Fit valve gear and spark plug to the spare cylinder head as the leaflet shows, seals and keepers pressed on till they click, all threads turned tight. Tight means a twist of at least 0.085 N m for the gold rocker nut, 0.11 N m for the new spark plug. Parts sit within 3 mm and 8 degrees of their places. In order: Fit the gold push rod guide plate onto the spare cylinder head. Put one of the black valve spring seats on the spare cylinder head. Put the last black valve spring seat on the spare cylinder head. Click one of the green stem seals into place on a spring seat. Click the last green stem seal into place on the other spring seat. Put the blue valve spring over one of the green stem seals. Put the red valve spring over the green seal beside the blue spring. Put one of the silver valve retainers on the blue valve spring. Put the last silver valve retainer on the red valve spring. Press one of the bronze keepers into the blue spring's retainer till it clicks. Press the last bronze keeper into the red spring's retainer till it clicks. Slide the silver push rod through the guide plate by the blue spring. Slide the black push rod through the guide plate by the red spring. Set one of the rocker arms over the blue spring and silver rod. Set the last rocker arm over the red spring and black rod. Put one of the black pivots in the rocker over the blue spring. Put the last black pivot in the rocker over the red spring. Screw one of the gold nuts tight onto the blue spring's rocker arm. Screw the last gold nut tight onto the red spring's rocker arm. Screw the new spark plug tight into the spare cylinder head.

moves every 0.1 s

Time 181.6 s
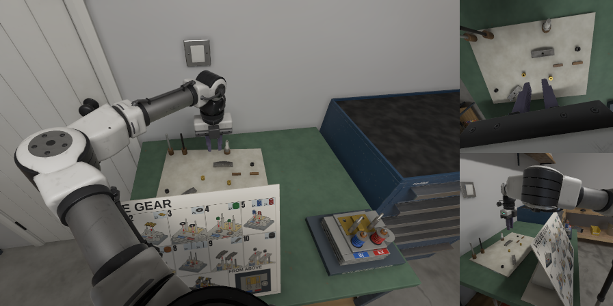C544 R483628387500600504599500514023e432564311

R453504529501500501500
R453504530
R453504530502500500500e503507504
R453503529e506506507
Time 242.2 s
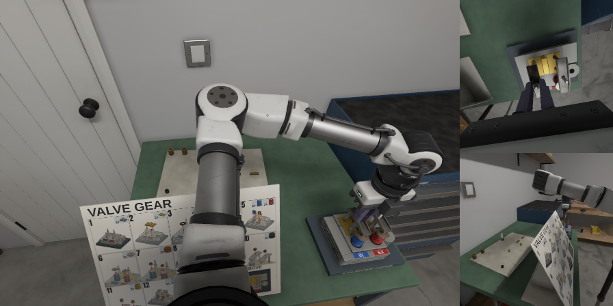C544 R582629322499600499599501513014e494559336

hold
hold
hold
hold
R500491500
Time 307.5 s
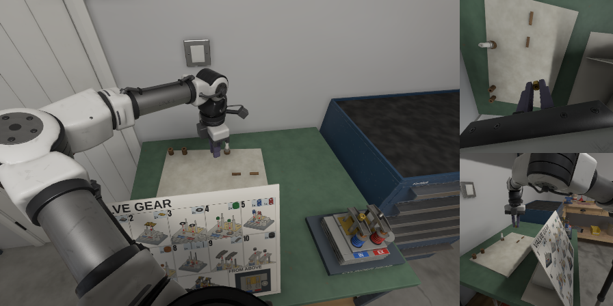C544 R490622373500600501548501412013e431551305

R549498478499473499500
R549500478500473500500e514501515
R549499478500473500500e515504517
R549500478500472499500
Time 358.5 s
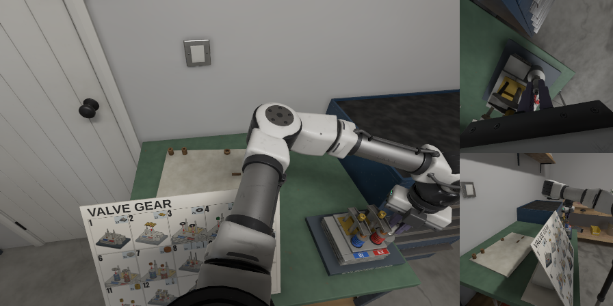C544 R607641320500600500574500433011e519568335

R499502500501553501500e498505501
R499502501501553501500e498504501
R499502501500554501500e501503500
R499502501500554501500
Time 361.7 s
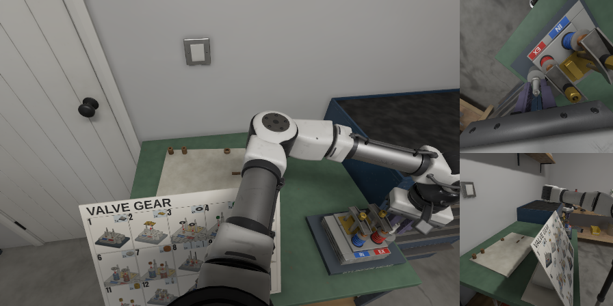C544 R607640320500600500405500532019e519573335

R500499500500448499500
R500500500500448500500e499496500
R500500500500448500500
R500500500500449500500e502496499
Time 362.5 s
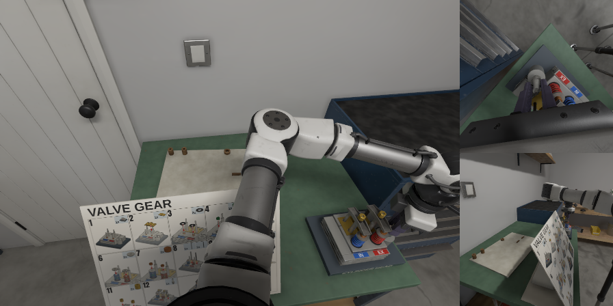C544 R607641320500600500466500406019e519571335

R500500500500448500500
R500499500500449500500
R500499500500449500500e499496500
R500500500500448500500
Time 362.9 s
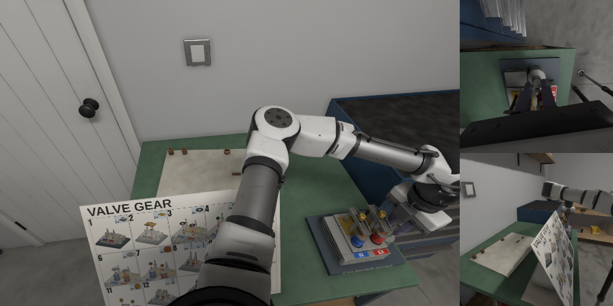C544 R607641320500600500541500409019e519570335

R500500500500448499500e501493499
R500501500500448499500
R500499500500449500500e501494499
R500499500500449500500
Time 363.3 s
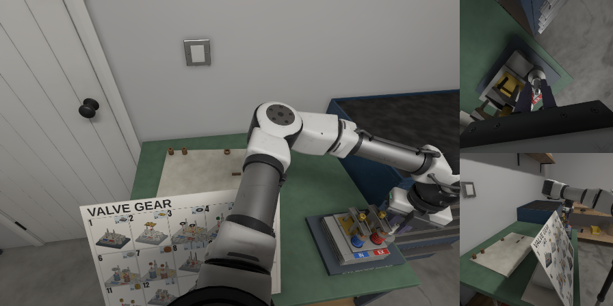C544 R607641320500600500593500464019e519567335

R500500500500448499500e501494499
R500501500500448499500
R500499500499448500500e500494499
R500499500499449500500
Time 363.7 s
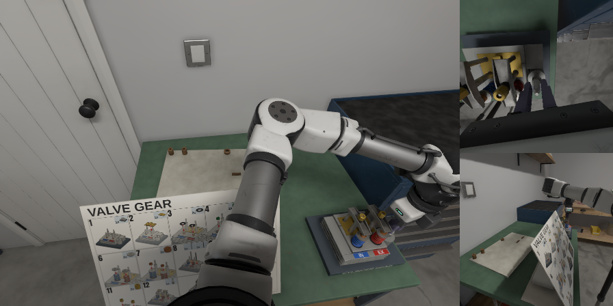C544 R607641320500600500592500540019e520565334

R500500500500449499500e502491498
R500500500500452499500
R500499500500469500500
hold
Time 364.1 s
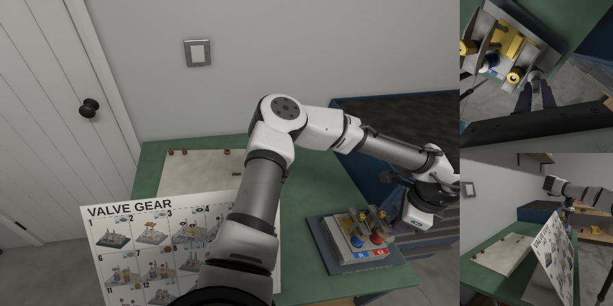C544 R607641320500600500558500582019e520562334

hold
hold
R500500500500500500481
hold
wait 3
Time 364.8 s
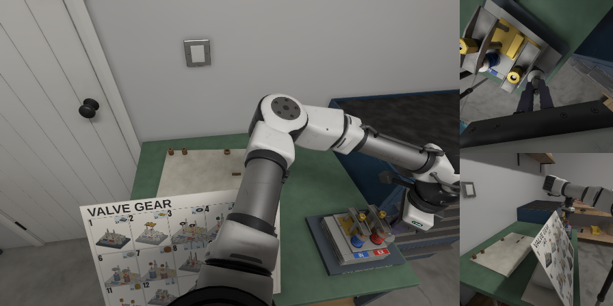C544 R607641320500600500557500582011e520562334

hold
R500500500500508500500
R500500500500523500500
R500501500500537500500e499504501
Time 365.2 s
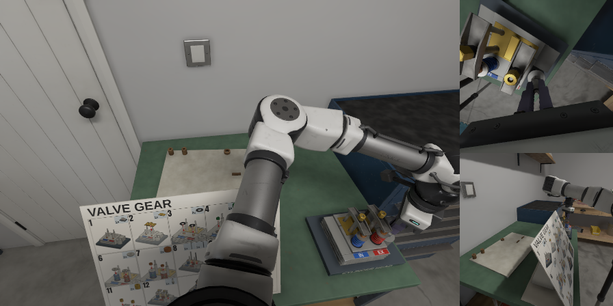C544 R607641320500600500569500573011e520563334

R500501500500547500500
R500501500500552500500e499505501
R500501500500553500500
R500501500500553500500e500506501
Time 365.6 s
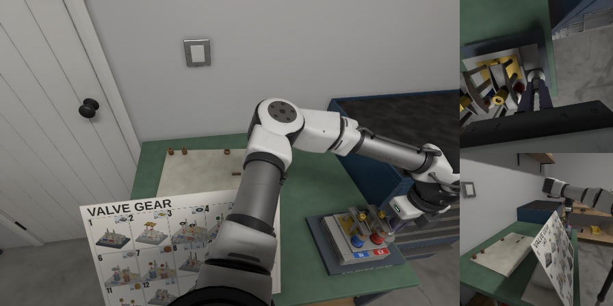C544 R607640320500600500600500507011e519566334

R500501500500553501500
R499501500501554501500e499505501
R499501500501554500500
R499501500500553500500e498503501
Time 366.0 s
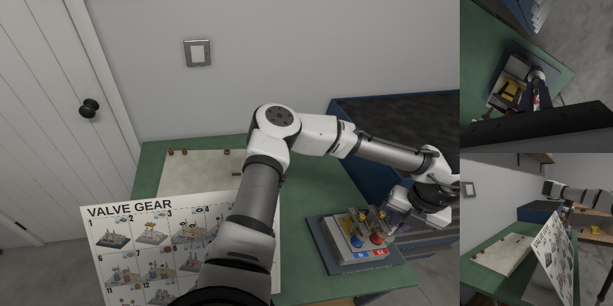C544 R607641320500600500581500441011e519569335

R499501500500553501500
R499501500501553501500e500502500
R499501500501553500500
R499501500501554501500e501503500
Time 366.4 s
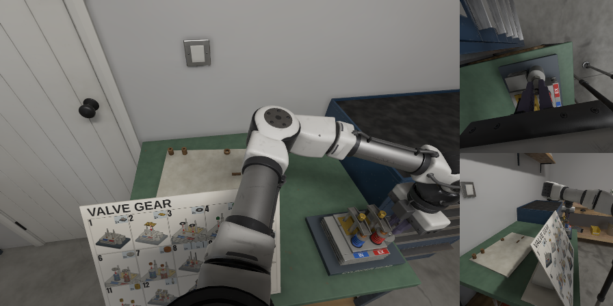C544 R607640320500600500505500400011e519570335

R499501500501554501500
R499501501501553501500e500502500
R499501501501553501500
R499501501501553501500e501502500
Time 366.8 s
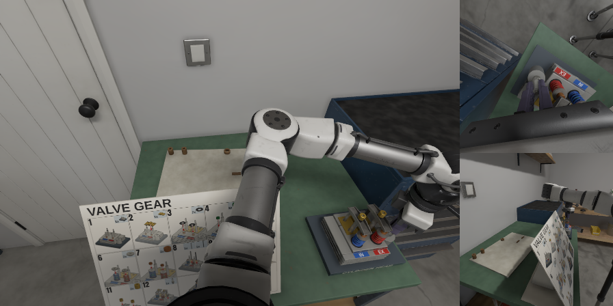C544 R607640320500600499431500427011e519571335

R499501501501553501500
R499501501501553500500e501501500
R499501501501553500500
R499501501501554500500e501501500
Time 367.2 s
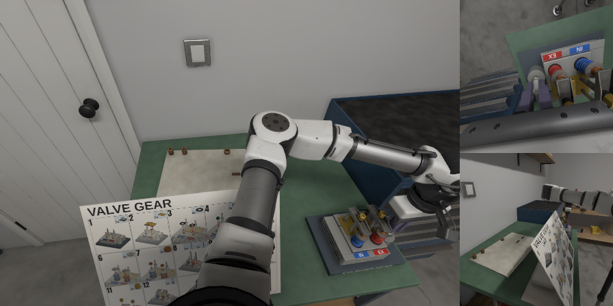C544 R607641320500600499400500498011e519573336

R499501501501554500500
R500501501501553500500e500501500
R500501501501553500500
R500501501501548500500e500501500
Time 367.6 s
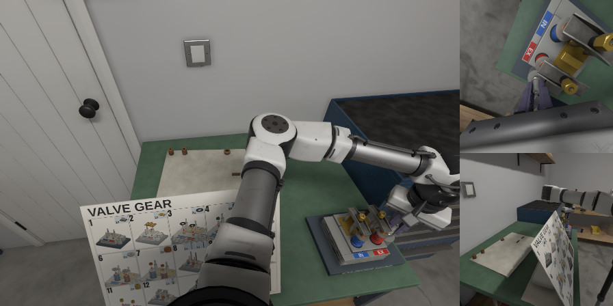C544 R607641320500600499429500571011e519574336

R500501501501540500500
R500501501501527500510
R500501501501512500508
hold
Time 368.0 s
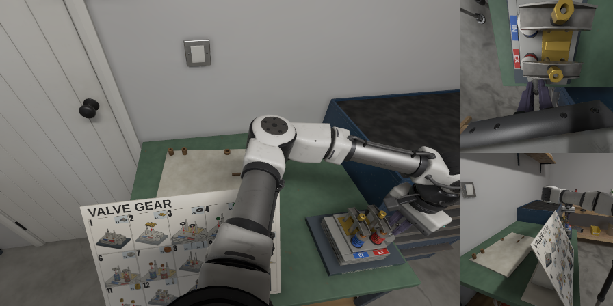C544 R607641320500600500464500593012e519575336

hold
hold
hold
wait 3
R500500500500498500500
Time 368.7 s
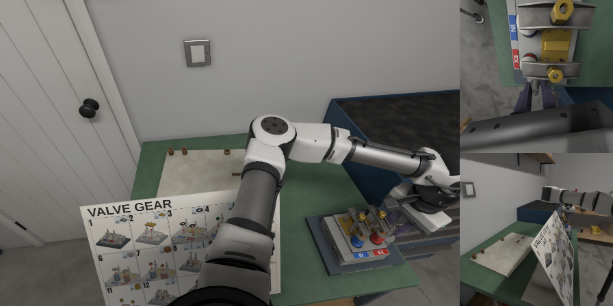C544 R607641320500600500463500593019e519575336

R500500500500485500500e499497500
R500500500500470499500
R500499500500459499500e499497500
R500500500499452500500
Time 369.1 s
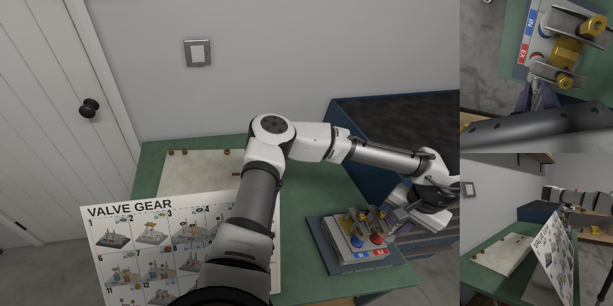C544 R607641320500600500431500572019e518574336

R500500500499449500500e500498500
R500500499500448500500
R500500500500448500500e502496499
R500501500500449500500
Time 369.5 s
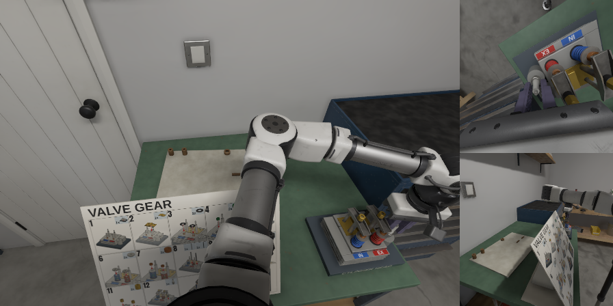C544 R607641320500600500400500503019e519573335

R500500500500449500500e499497500
R500499500500448499500
R500500500500448500500e499496500
R500501500500448500500
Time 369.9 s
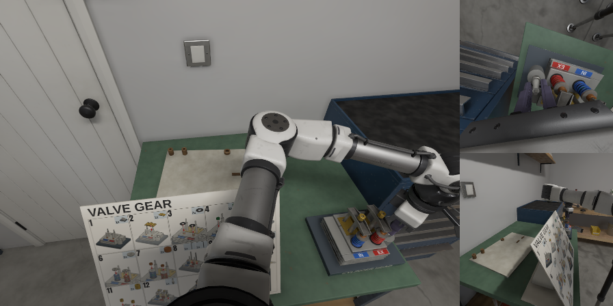C544 R607641320500600500426500433019e519572335

R500500500500448500500e502494499
R500500500500449500500
R500499500500449500500
R500500500500448499500e499497500
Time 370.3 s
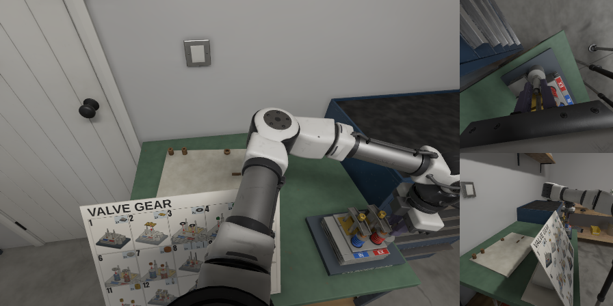C544 R607641320500600500494500400019e519571335

R500500500500448499500
R500500500500448500500e501494499
R500500500500448500500
R500500500500449500500e501494499
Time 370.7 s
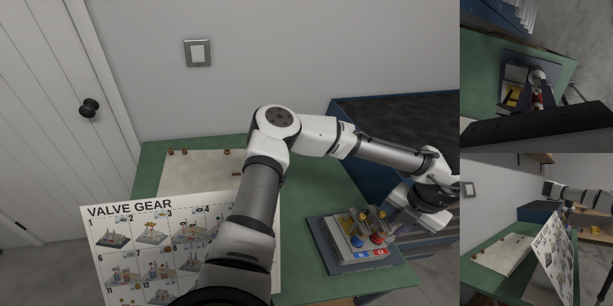C544 R607641320500600501566501425019e519569335

R500500500499449499500
R500500500500448499500e501494499
R500500500500448500500
R501499500500449500500e500494499
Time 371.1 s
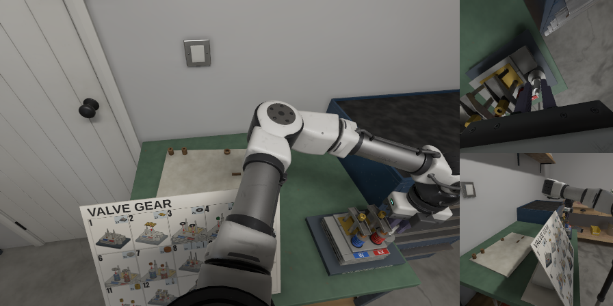C544 R607641320500600500600500492019e520566335

R500500500500448499500
R500500500500448499500e500493499
R500500500499449499500
R500500500500452500500e502492498
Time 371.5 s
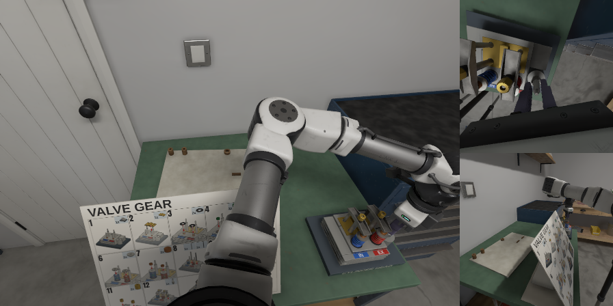C544 R607641320500600500577500564019e520564334

R500500500500469500500
hold
hold
hold
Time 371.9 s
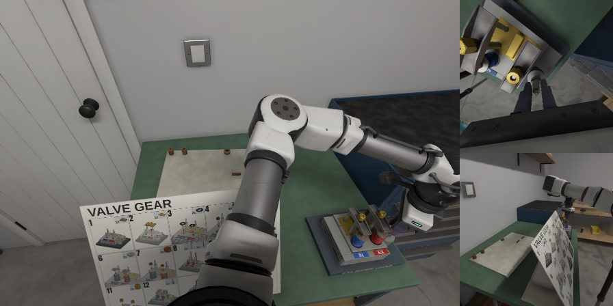C544 R607641320500600500557500582019e520563334

R500500500500500500481
hold
hold
hold
hold
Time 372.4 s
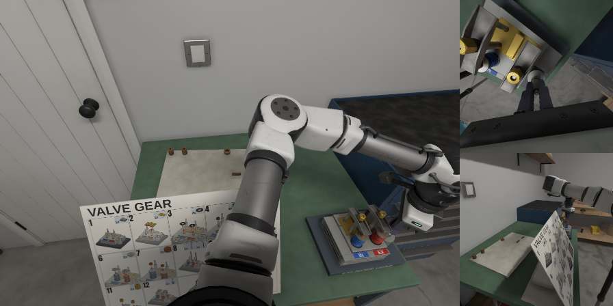C544 R607641320500600500557500582011e520563334

hold
R500500500500508500500
R500500500500523500500
R500500500500537500500e499505501
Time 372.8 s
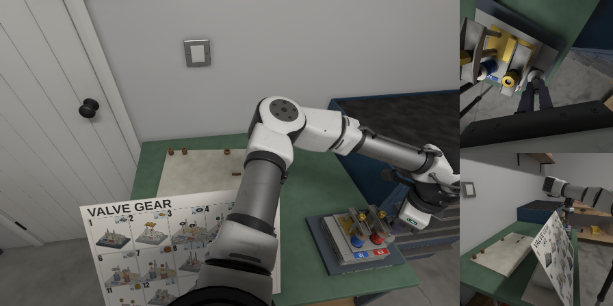C544 R607641320500600500574500567011e520564334

R500500500500547500500
R500500500500552500500e500505501
R500500500501553500500
R500501500501553500500e499505501
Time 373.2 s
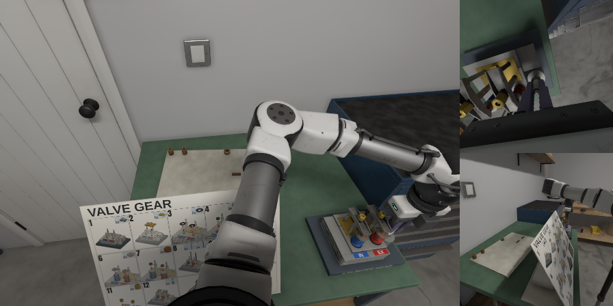C544 R607641320500600500600500497011e519566335

R500501500501553501500
R499501500501554501500e501503500
R499501500500554500500
R499501500500553500500e499505501
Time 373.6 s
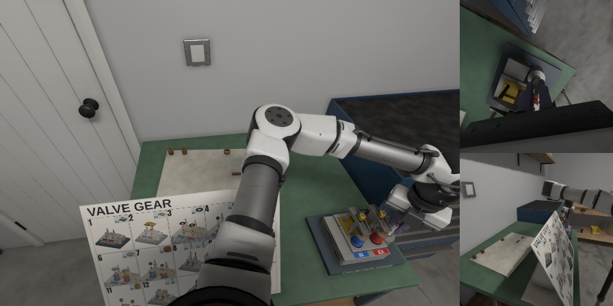C544 R607641320500600500568500426011e519568335

R499501500501553501500
R499501500501553501500e501502500
R499501500500553500500
R499501500500554501500e500502500
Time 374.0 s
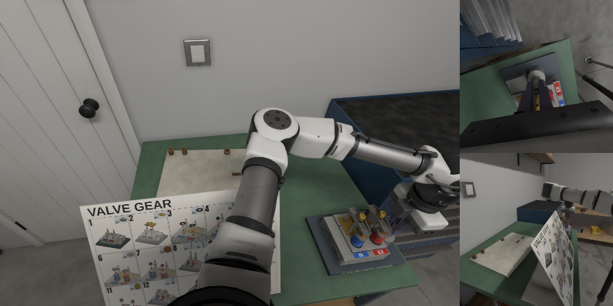C544 R607641320500600500495500400011e519570335

R499501500501554501500
R499501500501553500500e498504501
R499501501501553501500
R499501501501553501500e500501500
